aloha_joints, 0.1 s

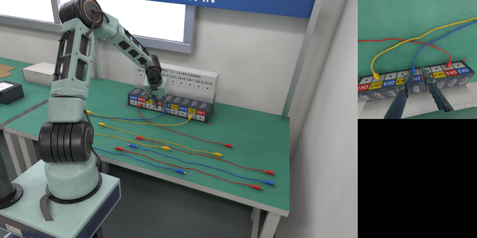R joints -26 38 -36 103 66 27 -63, 661 8 77, 50 7 -86, -14 99 0, 26. Torso joints 291. Base. Camera -406 -434 674, 82 26 -50, 34 -94 6
[-0.455, 0.671, -0.631, 1.802, 1.161, 0.465, -1.092, 0.19, 0.291, 0.000, 0.000, 0.000]

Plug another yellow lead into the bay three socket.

[-0.426, 0.600, -0.576, 1.864, 1.171, 0.491, -1.273, 0.19, 0.291, 0.000, 0.000, 0.000]
